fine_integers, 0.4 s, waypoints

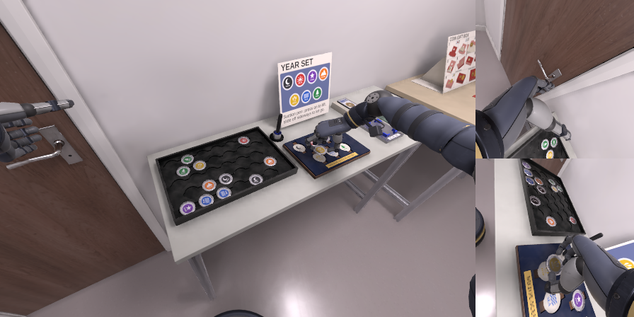R 608 -354 935, 0 0 -100, 32 95 0, 26, tips 16 19 107, 16 74 108, 7 45 63, -10 43 56, -22 42 51. L 484 322 1213, 89 -26 -37, -10 -91 40, 96, tips 15 12 123, 21 -106 124, 4 -106 125, -13 -107 122, -28 -104 102. Camera 131 -8 1423, 69 -7 -72, -10 -99 0
60793,-35381,93499,5066,30997,-7,2587,1622,1875,10683,1643,7449,10785,662,4475,6271,-998,4342,5571,-2176,4153,5112,48352,32156,121298,23040,1880,14588,9600,1503,1199,12309,2111,-10566,12423,395,-10620,12530,-1256,-10689,12155,-2815,-10439,10221

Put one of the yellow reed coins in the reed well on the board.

60804,-36295,91802,4616,31063,-4,1050,1656,2401,10553,1728,6872,10618,662,4477,6263,-1028,4287,5583,-2122,4108,5156,48308,32117,121357,23013,1705,14521,9600,1501,1195,12310,2112,-10563,12425,394,-10616,12531,-1257,-10692,12153,-2815,-10437,10222
